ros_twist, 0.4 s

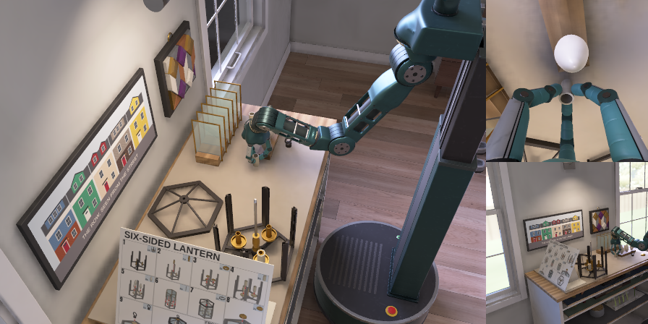R 531 72 875, 1 0 -100, -74 68 0, 20, tips 0 -18 152, 14 8 152, -17 10 152. Base. Camera 174 1265 2116, 23 -66 -71, -95 -30 -3

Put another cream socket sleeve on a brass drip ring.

twist: {linear: {x: 0.000, y: 0.008, z: 0.092}, angular: {x: 0.00, y: 0.00, z: 0.02}}
gripper: {position: 0.004}
thumb: {thumb_x: 0.000, thumb_y: 0.008, thumb_z: -0.003}
index: {index_x: -0.007, index_y: -0.005, index_z: -0.005}
middle: {middle_x: 0.007, middle_y: -0.005, middle_z: -0.006}
cmd_vel: {linear: {x: 0.000, y: 0.000}, angular: {z: 0.000}}
